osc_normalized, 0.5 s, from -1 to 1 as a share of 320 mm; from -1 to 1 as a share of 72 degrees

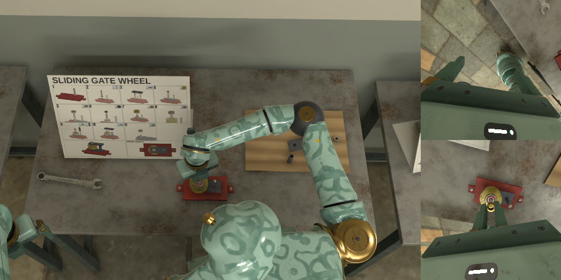R 434 22 945, 1 0 -100, 9 -100 0, 16. L 319 486 1141, 0 0 -100, 23 -97 0, 110. Base. Camera -62 150 2222, 42 -14 -90, -33 -95 0

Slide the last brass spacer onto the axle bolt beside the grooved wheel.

[0.003, 0.002, -0.029, 0.000, 0.000, 0.000, 0.99, 0.000, 0.000, 0.000, 0.000, 0.000, 0.000, -1.00, 0.000, 0.000, 0.000]
